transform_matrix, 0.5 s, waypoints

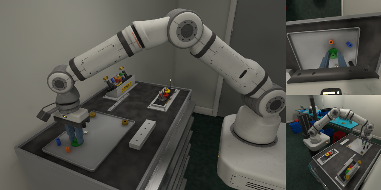R 635 338 23, 0 0 -100, 100 -3 0, 25. Base. Camera 207 726 457, 36 -81 -46, -92 -40 -2
matrix: 0.027 1.000 0.001 0.635 1.000 -0.027 -0.001 0.338 -0.001 0.001 -1.000 0.023; gripper: 0.025
base: 0.000 0.000 0.000

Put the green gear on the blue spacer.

matrix: 0.021 1.000 0.001 0.635 1.000 -0.021 -0.001 0.338 -0.001 0.001 -1.000 0.024; gripper: 0.000
base: 0.001 0.000 0.000
